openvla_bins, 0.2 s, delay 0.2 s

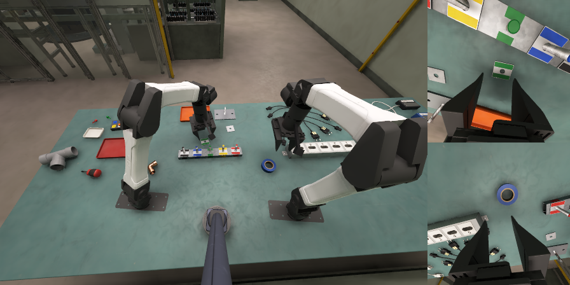R 279 25 612, -1 58 82, -100 -2 1, 49. L -41 -27 759, 5 54 84, -97 24 -10, 60. Camera 1435, 0 -58 -81

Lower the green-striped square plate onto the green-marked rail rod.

128 128 128 128 128 128 167 127 131 131 125 127 129 203
